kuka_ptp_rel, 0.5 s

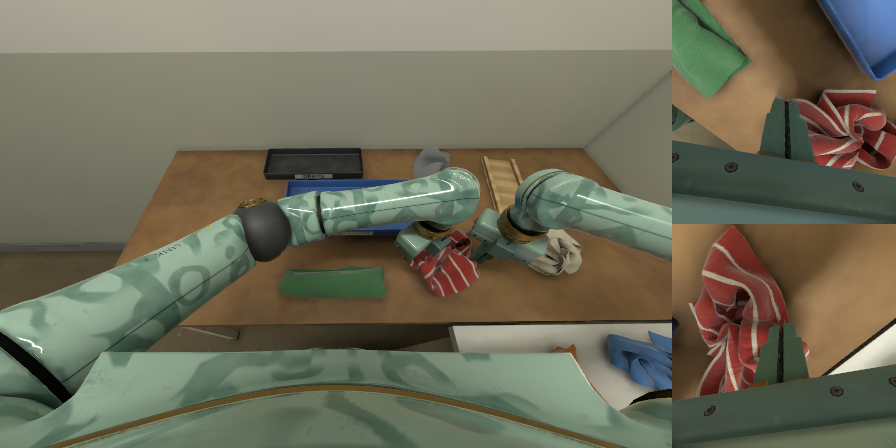R joints 54 74 -67 127 100 -99 -61, 348 -326 74, -1 0 -100, -59 -81 1, 2. L joints 65 -19 -80 73 96 -123 -16, 356 -171 74, 0 0 -100, 59 -81 0, 2. Torso joints 325. Base. Head 0 58. Camera 140 0 546, 53 0 -85, 0 -100 0

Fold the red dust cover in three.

R: PTP_REL {A1 7.31, A2 3.38, A3 3.79, A4 3.57, A5 9.06, A6 -4.60, A7 17.76}
R: GRIP(0.0)
L: PTP_REL {A1 9.70, A2 5.19, A3 0.05, A4 11.48, A5 10.43, A6 -4.03, A7 25.68}
L: GRIP(1.5)
